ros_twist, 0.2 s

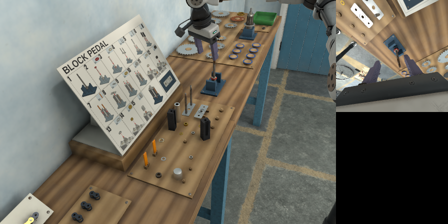R 674 -269 177, -10 -23 -97, 91 -42 0, 65. Camera 354 623 643, 39 -69 -61, -89 -45 -7

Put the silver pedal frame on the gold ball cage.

twist: {linear: {x: 0.032, y: 0.192, z: -0.066}, angular: {x: 0.27, y: -0.24, z: -1.55}}
gripper: {position: 0.074}
